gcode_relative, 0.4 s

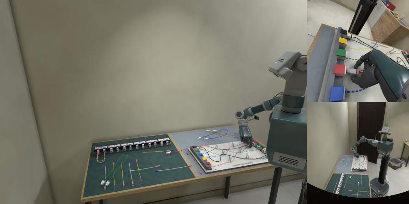R 236 -465 27, -14 -6 -99, -40 91 0, 9, tips 17 29 124, 22 64 126, 6 44 66, -10 42 58, -22 41 52. Base. Camera 89 929 745, 55 -78 -29, -82 -57 -2

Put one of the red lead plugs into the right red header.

G91 G1 X-0.6 Y0.0 Z-0.1 A2.7 B-5.1 C14.2 S11.9
